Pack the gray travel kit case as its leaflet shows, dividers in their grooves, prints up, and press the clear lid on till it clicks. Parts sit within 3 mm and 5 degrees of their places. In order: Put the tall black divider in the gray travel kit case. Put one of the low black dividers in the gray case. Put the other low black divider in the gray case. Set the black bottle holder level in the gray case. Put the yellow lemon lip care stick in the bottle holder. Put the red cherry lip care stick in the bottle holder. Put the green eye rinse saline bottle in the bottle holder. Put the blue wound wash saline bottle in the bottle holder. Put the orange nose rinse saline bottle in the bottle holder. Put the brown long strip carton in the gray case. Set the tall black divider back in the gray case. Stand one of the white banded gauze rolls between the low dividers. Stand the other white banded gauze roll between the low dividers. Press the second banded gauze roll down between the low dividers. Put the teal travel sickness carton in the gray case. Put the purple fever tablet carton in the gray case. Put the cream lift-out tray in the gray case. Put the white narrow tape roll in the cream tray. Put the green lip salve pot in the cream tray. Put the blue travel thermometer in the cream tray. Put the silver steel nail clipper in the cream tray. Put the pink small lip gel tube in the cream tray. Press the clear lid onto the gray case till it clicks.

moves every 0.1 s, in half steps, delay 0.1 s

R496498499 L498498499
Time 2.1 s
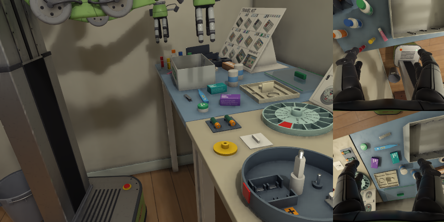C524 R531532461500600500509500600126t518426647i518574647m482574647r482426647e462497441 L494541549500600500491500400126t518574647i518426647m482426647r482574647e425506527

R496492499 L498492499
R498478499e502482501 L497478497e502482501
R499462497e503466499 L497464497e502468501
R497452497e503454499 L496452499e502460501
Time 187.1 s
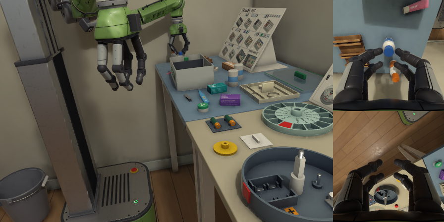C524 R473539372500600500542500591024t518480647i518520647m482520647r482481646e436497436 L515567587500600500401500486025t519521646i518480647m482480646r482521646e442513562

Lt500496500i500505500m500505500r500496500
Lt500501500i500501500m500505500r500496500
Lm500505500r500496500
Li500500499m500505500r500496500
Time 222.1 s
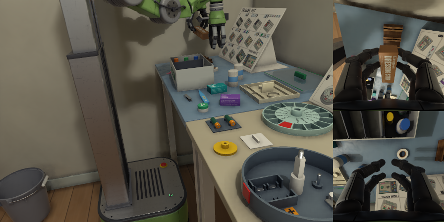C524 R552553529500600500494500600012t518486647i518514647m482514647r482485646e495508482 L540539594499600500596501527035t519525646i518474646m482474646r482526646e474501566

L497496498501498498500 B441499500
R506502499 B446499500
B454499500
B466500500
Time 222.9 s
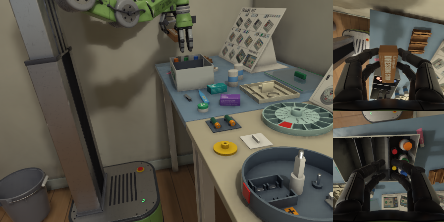C524 R520553524501600500494500600012t518486647i518514647m482514647r482485646e462508477 L507538589500600500596500528035t519525646i518474646m482474646r482526646e441502561

hold
hold
hold
hold
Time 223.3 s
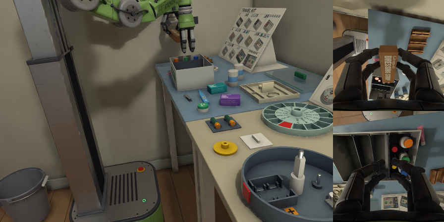C524 R521553525500600500494500600012t518486647i518514647m482514647r482485646e462508477 L508539589500600500596500528035t519525646i518474646m482474646r482526646e441502561

hold
hold
hold
hold
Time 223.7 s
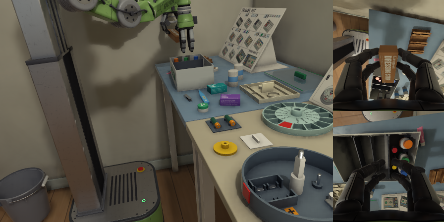C524 R521553525500600500494500600012t518486647i518514647m482514647r482485646e462508477 L508539589500600500596500528035t519525646i518474646m482474646r482526646e441502561

hold
hold
hold
hold
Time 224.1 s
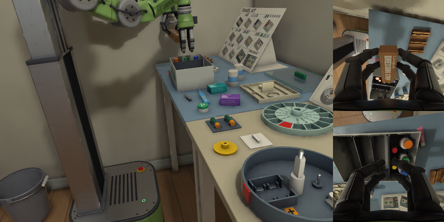C524 R520553524500600500494500600012t518486647i518514647m482514647r482485646e462508477 L508539589500600500596500528035t519525646i518474646m482474646r482526646e441502561

hold
R498520499
R497542498
R497550498 L497498498
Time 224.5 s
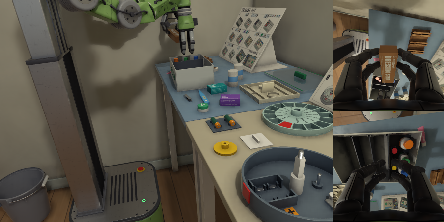C524 R520556525500600499494501600012t518486647i518514647m482514647r482485646e462508477 L508539589500600500596500528035t519525646i518474646m482474646r482526646e441502561

R498546499
R498538499
R497528498
R497514498503500499500
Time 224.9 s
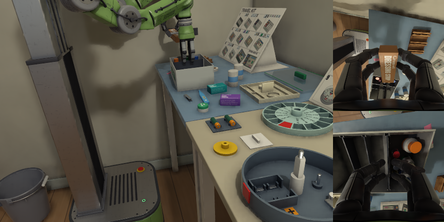C524 R520566525500600499494501600012t518486647i518514647m482514647r482485646e461513476 L508539589500600500596500528035t519525646i518474646m482474646r482526646e441502561

hold
hold
hold
hold
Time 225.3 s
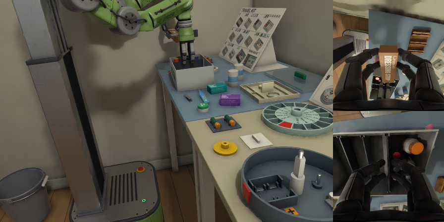C524 R520567525500600500494500600012t518486647i518514647m482514647r482485646e461514476 L508539589500600500596500528035t519525646i518474646m482474646r482526646e441502561

Rt500505500i500495500m500495500r500504500
hold
Rt500505500i500495500m500495500r500504500
Rt500505500i500495500m500495500r500505500
Rt500505500i500495500m500495500
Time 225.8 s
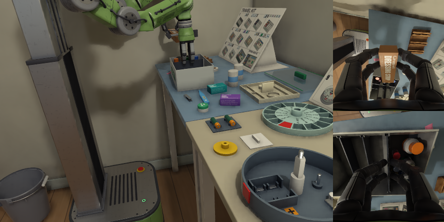C524 R520567525500600500494500600003t518491647i518510647m482510647r482489646e461514476 L508539589500600500596500528035t519525646i518474646m482474646r482526646e441502561

Rt500500499i500495500m500495500r500505500
Rt500502499i500498499m500498499r500503500
Rt500508497i500491496m500491496r500507497
Rt500513494i500485492m500485492r500515492
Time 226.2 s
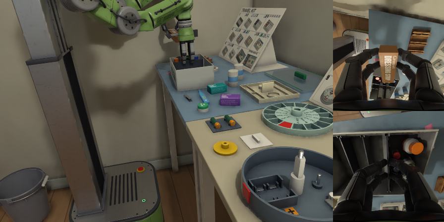C524 R520567525500600500494500600000t518491647i518508647m482508647r482491647e461514476 L508539589500600500596500528035t519525646i518474646m482474646r482526646e441502561

Rt500516492i500480489m500480489r500520489
Rr500518490
R498486499
R498464499t500514493
R498446499 L499500483500492500500
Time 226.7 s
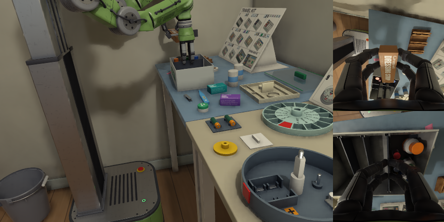C524 R520566525500600500494500600000t518493647i518507646m482507646r482493646e461514476 L508539589500600500596500528035t519525646i518474646m482474646r482526646e441502561

R498440499 L499504457500478500500
R498438499 L502508430502464501500
R498438499 L502510411503454499500
R500438493 L503512402503450499500
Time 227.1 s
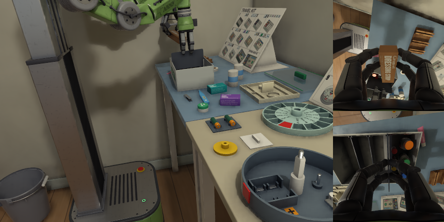C524 R520554525500600501494499600000t518493647i518507646m482507646r482493646e462509477 L508540581499600501591500542035t519525646i518474646m482474646r482526646e439501558

R501440487 L504512401502448501500
R503450466 L504512401501448503500e501498484
R507466433e498486489 L504512401499448502500e507502485
R512480410 L506512402500448500500e511502483
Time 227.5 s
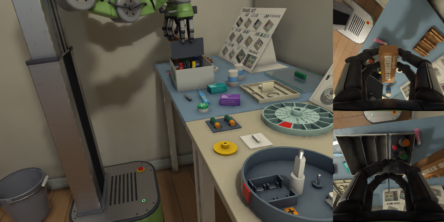C524 R521542521500600501494499600000t518493646i518507646m482507646r482493646e462502476 L509543560498600503568500573035t519525646i518474646m482474646r482526646e436500554

R515492398e493500477 L504512401500448500500e515498484
R514496395e497504479 L504510401499448502500e519498481
R514500395 L504512401499446502500e523498479
R516500396 L503512405499448502500
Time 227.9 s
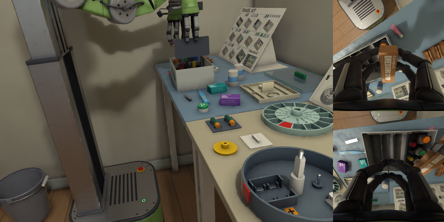C524 R524539501500600501494499600000t518493646i518507646m482507646r482493646e460504468 L511546538496600503535499594035t519525646i518474646m482474646r482526646e439500550

R514500395497500501500 L504510415497454501500
R512500396 L502506433497464501500
R511500398 L501504453497474501500
R508500398 L500502474498486499500
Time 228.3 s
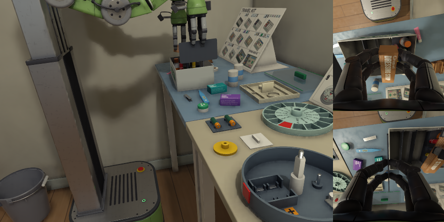C524 R528539478500600501494499600000t518493646i518507646m482507646r482493646e457503461 L512548520494600501501499600035t519525646i518474646m482474646r482526646e444498545

R506500397
R506498397
R507498400
R504500401
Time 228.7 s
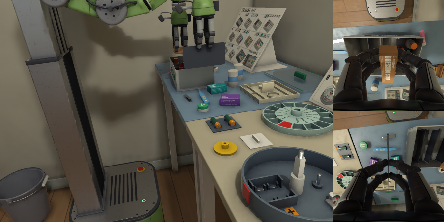C524 R530539456500600501494499600000t518493646i518507646m482507646r482493646e457502455 L512549516494600500495499600035t519525646i518474646m482474646r482526646e444497544

R499498405
R491498421
R484498447
R484498473
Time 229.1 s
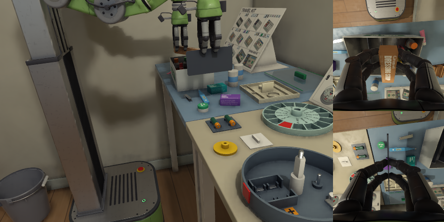C524 R530539436500600501494499600000t518493646i518507646m482507646r482493646e458501450 L512549516494600500495500600035t519525646i518474646m482474646r482526646e444497544

R491498492
hold
R499498502
hold
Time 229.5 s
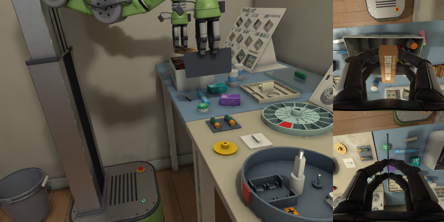C524 R528539432500600500494500600000t518493646i518507646m482507646r482493646e457501450 L512549517494600500495500600035t519525646i518474646m482474646r482526646e444497544

hold
hold
hold
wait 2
R497498505
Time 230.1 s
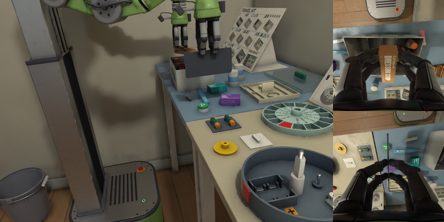C524 R528539432500600500494500600000t518493646i518507646m482507646r482493646e457501450 L512549516494600500495500600035t519525646i518474646m482474646r482526646e444497544

hold
R496498502
hold
hold
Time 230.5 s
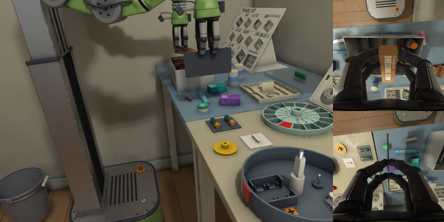C524 R528539432500600500494500600000t518493646i518507646m482507646r482493646e457501450 L512549517494600500495500600035t519525646i518474646m482474646r482526646e444497544

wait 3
L498518503500498500500
L498540503
L498548503
L496548502
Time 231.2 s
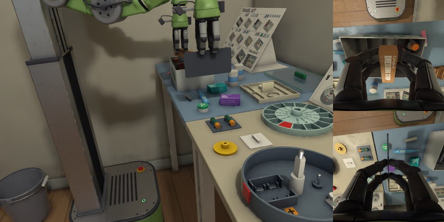C524 R528539432500600500494500600000t518493646i518507646m482507646r482493646e457501450 L512553517494600500494500600035t519525646i518474646m482474646r482526646e444499544

L496548502
L497546501
L499546502
L497546501
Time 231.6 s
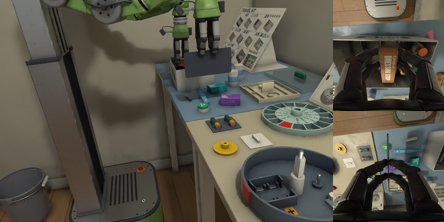C524 R528539432500600500494500600000t518493646i518507646m482507646r482493646e457501450 L512564517494600500494499600035t519525646i518474646m482474646r482526646e444504544

L497538501
L499526502
L498512503
L496502502500500500500
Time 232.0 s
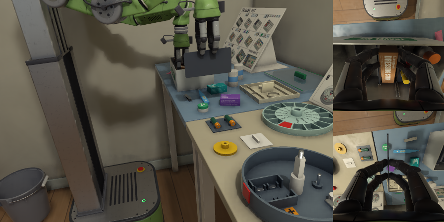C524 R528539432500600500494500600000t518493646i518507646m482507646r482493646e457501450 L512572517494600500494499600035t519525646i518474646m482474646r482526646e444507544

hold
hold
L498500499
hold
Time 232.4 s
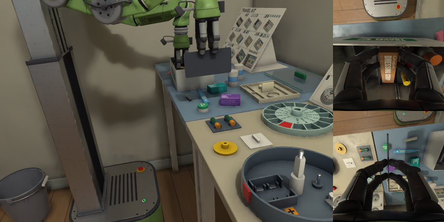C524 R528539432500600500494500600000t518493646i518507646m482507646r482493646e457501450 L512573517494600500494499600035t519525646i518474646m482474646r482526646e444507544

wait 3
Lt500492498i500512497m500511497r500488497
Lt500501500i500501500m500501500r500499500
Li500499500m500499500r500501500
Lt500501500i500498500m500498500r500501500
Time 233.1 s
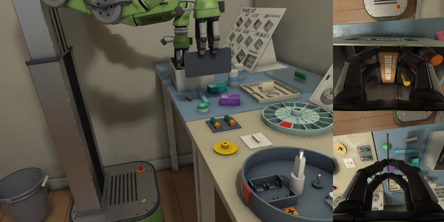C524 R528539432500600500494500600000t518493646i518507646m482507646r482493646e457501450 L512573517494600500494499600038t519527647i518473646m482474646r482527647e444507544

Lt500501500i500498500m500498500r500501500
Lt500502500i500498500m500497500r500501500
Lm500497500r500501499
Lm500496500r500501499
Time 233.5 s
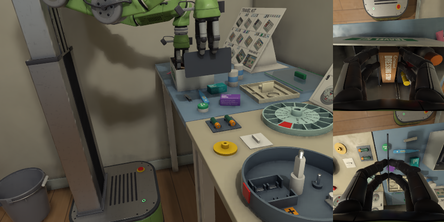C524 R528539432500600500494500600000t518493646i518507646m482507646r482493646e457501450 L512573517494600500494499600043t519529647i518470646m482473646r482529647e444507544

hold
Lm500495501
hold
Lm500495501
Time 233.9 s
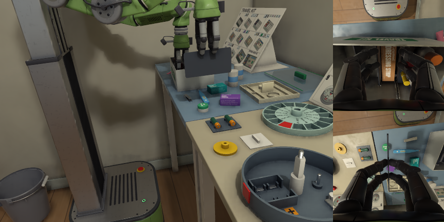C524 R528539432500600500494500600000t518493646i518507646m482507646r482493646e457501450 L512573517494600500494499600044t519530647i518470646m482472645r482530646e444507544

Lm500495501
hold
L500494500m500500501
L500482500m500503500
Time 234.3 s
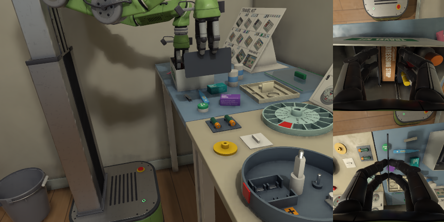C524 R528539432500600500494500600000t518493646i518507646m482507646r482493646e457501450 L512573517494600500494499600044t519530647i518470646m482467646r482530646e444507544

L497468501
L497454501
L499444502t500501500
L499440502r500501501
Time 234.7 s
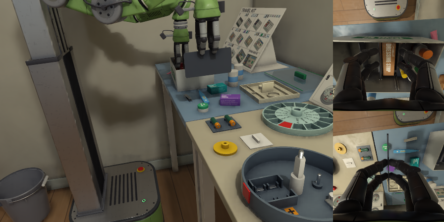C524 R528539432500600500494500600000t518493646i518507646m482507646r482493646e457501450 L512565517494600500494500600044t519530647i518470646m482470646r482530646e444505544

L496448502m500499500
L497462501
L499478502
hold
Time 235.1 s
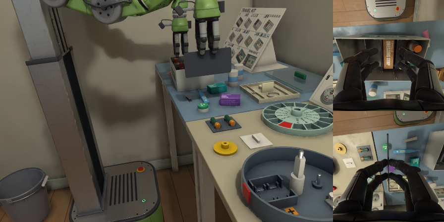C524 R528539432500600500494500600000t518493646i518507646m482507646r482493646e457501450 L512555517494600500494500600045t519530647i518470646m482469646r482531647e444500544

hold
Ri500480489m500482491 L497500501
hold
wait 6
R495498535 L496492528
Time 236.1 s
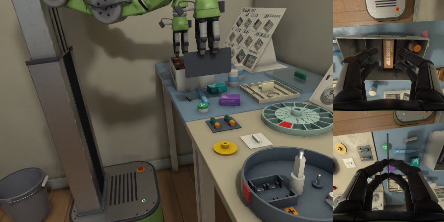C524 R528539432500600500494500600000t518493646i518507646m482507646r482493646e457501450 L512555517494600500494499600045t519530647i518470646m482469646r482531647e444500544

R492498568e484498518 L496486559
R489498592e482498521 L492482583499500497500e478506524
R488498604e485500524 L492480594
R490500610e491500522 L492480599499500497500
